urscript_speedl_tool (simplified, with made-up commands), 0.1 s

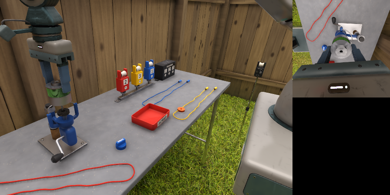R -237 199 460, 0 100 1, -87 0 50, 57. Camera 1181, 1 45 89, 100 -2 0

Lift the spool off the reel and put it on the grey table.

speedl(in_tool([-0.038, -0.016, -0.067, 0.00, 0.00, 0.00]), a=5)
rq_move(147)
